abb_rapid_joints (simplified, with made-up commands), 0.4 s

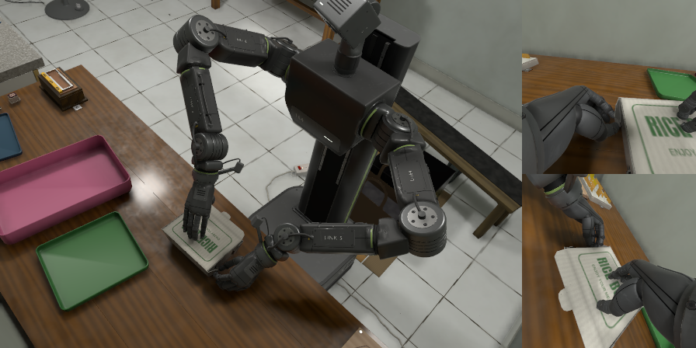R joints 120 17 -128 98 87 -33 50, 550 9 69, -2 -1 -100, 81 58 -2, 53, tips 13 24 105, 17 84 106, 3 96 103, -11 96 101, -25 91 84. L joints 99 50 -119 108 27 -33 139, 602 134 32, 27 -66 -70, -92 -38 0, 8, tips 13 -31 103, 18 -51 105, 3 -52 105, -11 -49 102, -24 -50 92. Torso joints 603. Base. Camera 927 499 994, -49 -42 -76, -72 69 9
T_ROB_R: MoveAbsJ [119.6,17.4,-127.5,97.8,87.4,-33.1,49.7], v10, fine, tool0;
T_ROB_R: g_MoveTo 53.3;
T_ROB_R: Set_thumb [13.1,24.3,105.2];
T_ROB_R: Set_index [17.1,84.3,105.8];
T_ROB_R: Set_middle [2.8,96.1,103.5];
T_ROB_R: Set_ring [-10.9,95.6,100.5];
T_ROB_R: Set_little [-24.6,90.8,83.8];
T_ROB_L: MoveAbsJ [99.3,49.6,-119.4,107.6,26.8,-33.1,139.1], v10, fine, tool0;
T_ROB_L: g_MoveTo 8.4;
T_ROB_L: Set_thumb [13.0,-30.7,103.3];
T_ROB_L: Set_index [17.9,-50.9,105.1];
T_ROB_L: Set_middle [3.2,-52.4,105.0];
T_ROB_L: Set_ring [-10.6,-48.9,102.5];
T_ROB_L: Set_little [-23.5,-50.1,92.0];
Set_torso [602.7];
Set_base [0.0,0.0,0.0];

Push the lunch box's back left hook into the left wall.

T_ROB_R: MoveAbsJ [119.6,17.4,-127.6,97.8,87.3,-33.1,49.8], v10, fine, tool0;
T_ROB_R: g_MoveTo 53.7;
T_ROB_R: Set_thumb [13.4,24.3,105.2];
T_ROB_R: Set_index [17.6,86.4,105.0];
T_ROB_R: Set_middle [2.7,96.1,103.4];
T_ROB_R: Set_ring [-10.8,95.2,100.8];
T_ROB_R: Set_little [-24.5,91.2,84.2];
T_ROB_L: MoveAbsJ [98.3,48.6,-117.9,108.3,26.1,-38.0,141.7], v20, fine, tool0;
T_ROB_L: g_MoveTo 0.0;
T_ROB_L: Set_thumb [13.5,-37.1,102.1];
T_ROB_L: Set_index [17.1,-46.3,103.9];
T_ROB_L: Set_middle [3.2,-48.5,104.0];
T_ROB_L: Set_ring [-10.6,-45.8,102.4];
T_ROB_L: Set_little [-23.5,-47.9,92.0];
